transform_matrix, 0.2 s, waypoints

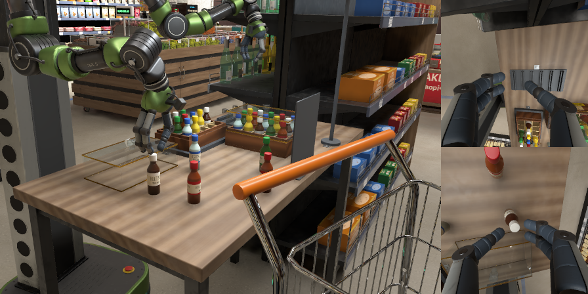R 513 -230 964, -3 -17 -98, -19 -97 17, 32, tips 0 -25 145, 12 24 146, -12 24 147. L 483 618 1101, -15 5 -99, 93 -34 -16, 32, tips 0 26 145, 12 -24 147, -12 -24 147. Base. Camera 1004 -1033 1283, -35 88 -32, 93 37 3
right matrix: 0.982 -0.186 -0.028 0.513 -0.188 -0.967 -0.170 -0.230 0.004 0.173 -0.985 0.964; gripper: 0.032; thumb: 0.000 -0.025 0.145; index: 0.012 0.024 0.146; middle: -0.012 0.024 0.147
left matrix: 0.345 0.927 -0.150 0.483 0.939 -0.341 0.052 0.618 -0.003 -0.159 -0.987 1.101; gripper: 0.032; thumb: 0.000 0.026 0.145; index: 0.012 -0.024 0.147; middle: -0.012 -0.024 0.147
base: 0.000 0.000 0.000

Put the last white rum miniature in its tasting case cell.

right matrix: 0.982 -0.186 -0.028 0.513 -0.188 -0.967 -0.170 -0.230 0.005 0.172 -0.985 0.961; gripper: 0.030; thumb: 0.000 -0.023 0.145; index: 0.012 0.022 0.146; middle: -0.012 0.021 0.147
left matrix: 0.345 0.927 -0.150 0.483 0.939 -0.341 0.052 0.618 -0.004 -0.159 -0.987 1.101; gripper: 0.033; index: 0.012 -0.025 0.147
